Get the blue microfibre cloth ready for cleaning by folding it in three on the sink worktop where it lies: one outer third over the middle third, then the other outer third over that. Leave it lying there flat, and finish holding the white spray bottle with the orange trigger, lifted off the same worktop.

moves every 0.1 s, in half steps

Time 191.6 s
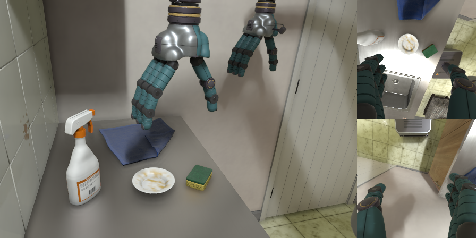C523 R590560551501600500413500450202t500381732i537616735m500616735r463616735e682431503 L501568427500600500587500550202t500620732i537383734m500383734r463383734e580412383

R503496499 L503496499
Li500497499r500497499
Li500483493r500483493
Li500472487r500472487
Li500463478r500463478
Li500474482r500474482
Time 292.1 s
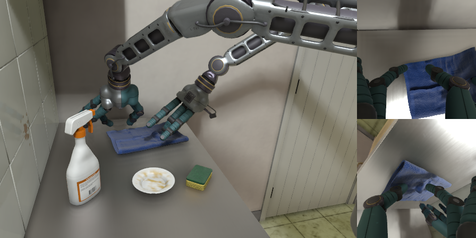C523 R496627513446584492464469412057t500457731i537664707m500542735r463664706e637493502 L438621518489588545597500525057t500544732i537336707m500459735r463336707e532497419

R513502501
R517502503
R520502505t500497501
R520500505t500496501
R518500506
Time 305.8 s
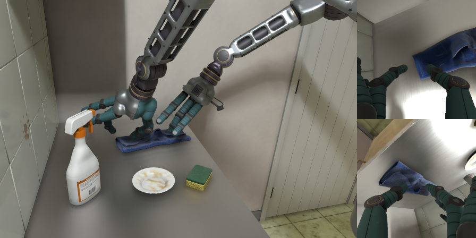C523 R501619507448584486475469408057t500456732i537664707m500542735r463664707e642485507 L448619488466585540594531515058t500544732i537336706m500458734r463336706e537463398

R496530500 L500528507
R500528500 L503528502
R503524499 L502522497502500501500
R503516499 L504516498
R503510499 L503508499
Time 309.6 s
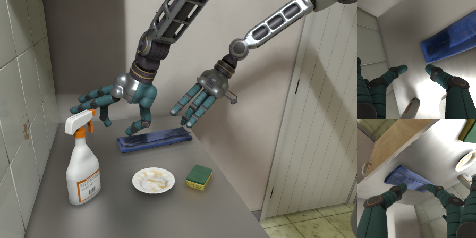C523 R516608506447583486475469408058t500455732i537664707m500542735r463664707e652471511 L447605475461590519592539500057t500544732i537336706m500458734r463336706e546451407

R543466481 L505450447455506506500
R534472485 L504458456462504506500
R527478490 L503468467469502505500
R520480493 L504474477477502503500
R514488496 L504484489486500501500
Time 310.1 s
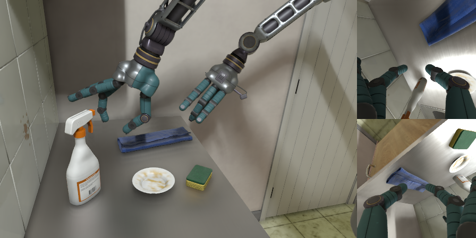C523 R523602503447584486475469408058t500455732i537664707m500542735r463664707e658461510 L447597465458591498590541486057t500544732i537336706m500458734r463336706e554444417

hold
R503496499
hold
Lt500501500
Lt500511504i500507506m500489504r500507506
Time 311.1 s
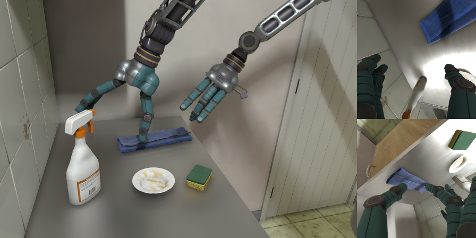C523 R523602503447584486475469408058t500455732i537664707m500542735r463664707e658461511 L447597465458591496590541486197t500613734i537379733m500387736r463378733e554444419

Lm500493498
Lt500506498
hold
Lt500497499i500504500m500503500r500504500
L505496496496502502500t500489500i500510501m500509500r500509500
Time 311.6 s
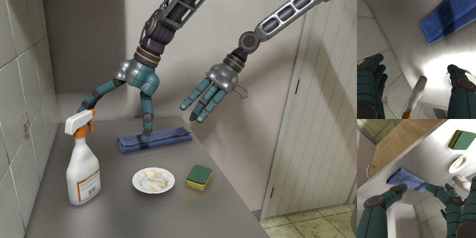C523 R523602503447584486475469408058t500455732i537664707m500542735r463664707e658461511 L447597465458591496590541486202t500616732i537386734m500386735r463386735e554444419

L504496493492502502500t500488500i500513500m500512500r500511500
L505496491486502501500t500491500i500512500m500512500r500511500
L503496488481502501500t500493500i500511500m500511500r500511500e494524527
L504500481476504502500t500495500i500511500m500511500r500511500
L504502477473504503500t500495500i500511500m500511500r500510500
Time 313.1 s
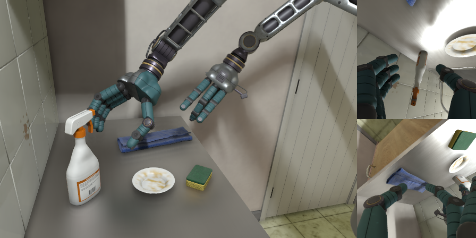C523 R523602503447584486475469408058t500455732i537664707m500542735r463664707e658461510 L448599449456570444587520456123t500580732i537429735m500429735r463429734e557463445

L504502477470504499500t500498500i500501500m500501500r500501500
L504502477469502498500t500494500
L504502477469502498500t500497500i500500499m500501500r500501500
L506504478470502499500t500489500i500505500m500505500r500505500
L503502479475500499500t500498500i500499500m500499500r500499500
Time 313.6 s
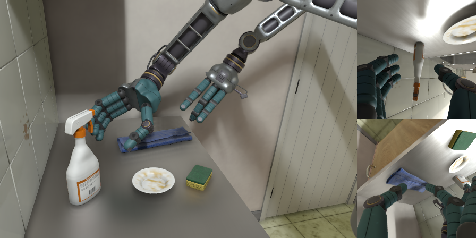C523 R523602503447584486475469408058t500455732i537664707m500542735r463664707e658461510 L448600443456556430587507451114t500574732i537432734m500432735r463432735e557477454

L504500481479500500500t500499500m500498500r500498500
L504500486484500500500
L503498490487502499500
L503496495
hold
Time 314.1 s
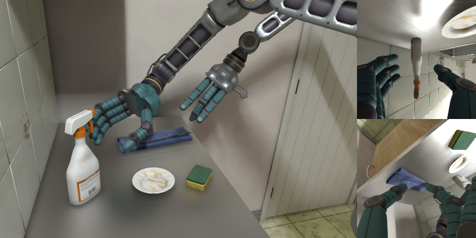C523 R523602503447584486475469408058t500455732i537664707m500542735r463664707e658461510 L448601440456547423587499450114t500572732i537430734m500430735r463430735e557485458

hold
hold
L496502486t500495500i500505500m500505500r500505500
L490510473
L482520459i500505500m500505500r500505500
L479524453t500495500i500505500m500505500r500505500
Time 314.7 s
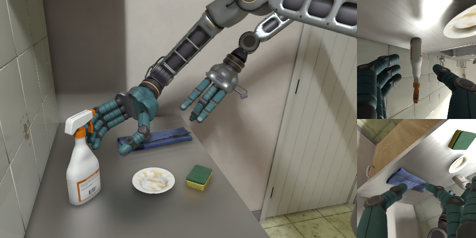C523 R523602503447584486475469408058t500455732i537664707m500542735r463664707e658461510 L446603435456547423587499450106t500568732i537434734m500435735r463435735e555487457

L474528446t500495500i500505500m500505500r500505500
L471528442t500495500i500505500m500505500r500505500e473532475
L472528445t500495500i500505500m500505500r500505500e471534474
L474526448t500495500i500505500m500505500r500505500e476532477
L480522459t500495500i500505500m500505500r500505500e480530482
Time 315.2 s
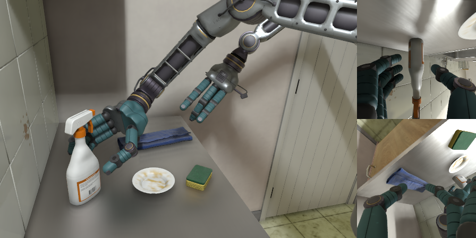C523 R523602503447584486475469408058t500455732i537664707m500542735r463664707e658461511 L438612421457547423587499451092t500562732i537442735m500442735r463442735e549493451

L484514468t500495500i500505500m500505500r500505500
L490506478t500495500i500505500m500505500r500505500
L495502485t500495500i500505500m500505500r500505500
Lt500495500i500505500m500505500r500505500
L504496498t500495500i500505500m500505500r500505500
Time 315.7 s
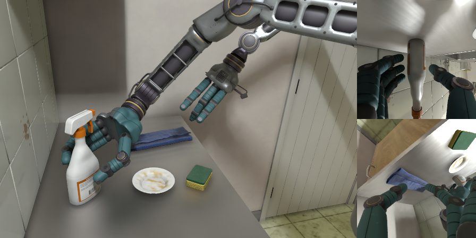C523 R523602503447584486475469408058t500455732i537664707m500542735r463664707e658461511 L435615416456547423587499450078t500555732i537449735m500449735r463449735e547496449

Lt500494500i500505500m500505500r500505500
Lt500494500i500505500m500505500r500506500
L503494499t500494500i500505500m500506500r500506500
Lt500494500i500505500m500506500r500506500
Lt500494500i500505500m500506500r500506500
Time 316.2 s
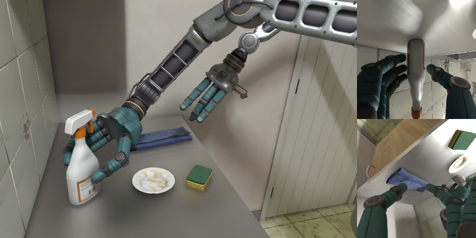C523 R523602503447584486475469408058t500455732i537664707m500542735r463664707e658461511 L435615416456547424587500450061t500547732i537456735m500457735r463457735e547495449

Lt500494500i500505500m500506500r500506500
Lt500494500i500505500m500506500r500506500
Lt500494500i500505500m500501500r500506500
Lt500499500i500501500r500506500
Lt500495498i500502499m500503499r500502499
Lt500488496i500506498m500508498r500505498
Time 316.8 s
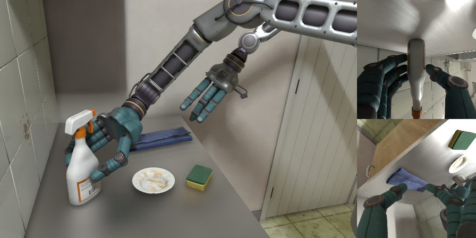C523 R523602503447584486475469408058t500455732i537664707m500542735r463664707e658461511 L435615416456547424587500450053t500542733i537461735m500461735r463465735e547495449

Lt500480494i500510497m500511497r500508497
Lt500479493i500511497m500512497r500510497
Lt500479494
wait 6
L503490499
L503484499
L503472499
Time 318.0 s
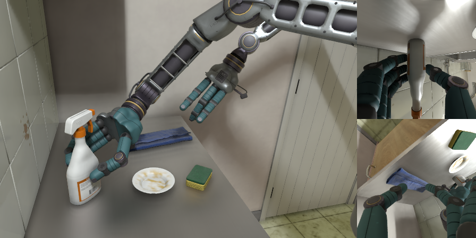C523 R523602503447584486475469408058t500455732i537664707m500542735r463664707e658461511 L435615416456547424586500450050t500540732i537462734m500462735r463465734e547495449

L503458499
L503442499
L505432499
L503428499
L504432500
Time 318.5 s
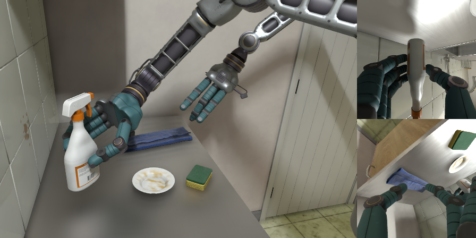C523 R523602503447584486475469408058t500455732i537664707m500542735r463664707e658461511 L435601416455547424586500449050t500540732i537462734m500462735r463465734e549484447

L504438500
L505446499
L505460499
L503472499
hold
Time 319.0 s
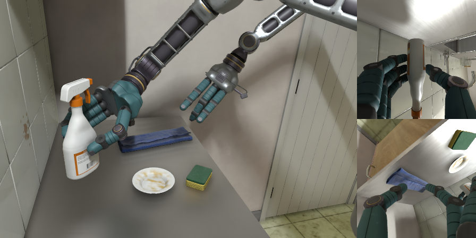C523 R523602503447584486475469408058t500455732i537664707m500542735r463664707e658461511 L435592416456548424586500450050t500540732i537462734m500462735r463465734e551476446

L502490501
hold
L504490500
hold
hold
hold
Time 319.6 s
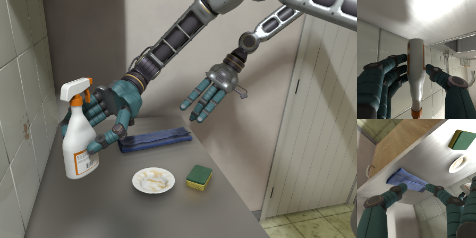C523 R523602503447584486475469408058t500455732i537664707m500542735r463664707e658461511 L435592416456547424587500450050t500540732i537462734m500462735r463465734e551477446

L505492499
hold
hold
L504490500
hold
hold
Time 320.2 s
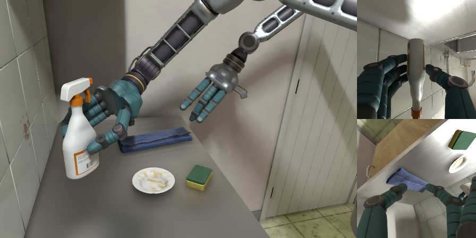C523 R523602503447584486475469408058t500455732i537664707m500542735r463664707e658461511 L435592416456547424587500450050t500540732i537462734m500462735r463465734e551476446

hold
hold
hold
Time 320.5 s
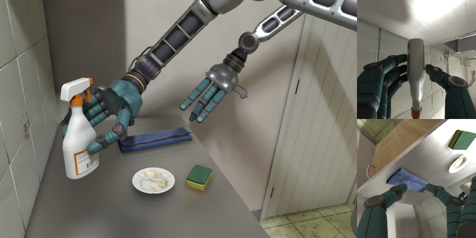C523 R523602503447584486475469408058t500455732i537664707m500542735r463664707e658461511 L435592416456547424587500450050t500540732i537462734m500462735r463465734e551476446

hold
hold
hold
hold
hold
hold
hold
hold
hold
hold
hold
hold
hold
hold
hold
hold
hold
hold
hold
hold
hold
hold
hold
hold
hold
hold
hold
hold
hold
hold
hold
hold
hold
hold
hold
hold
hold
hold
hold
hold
hold
hold
hold
hold
hold
hold
hold
hold
hold
hold
hold
hold
hold
hold
hold
hold
hold
hold
hold
hold
hold
hold
hold
hold
hold
hold
Lt500481495r500511497
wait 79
done
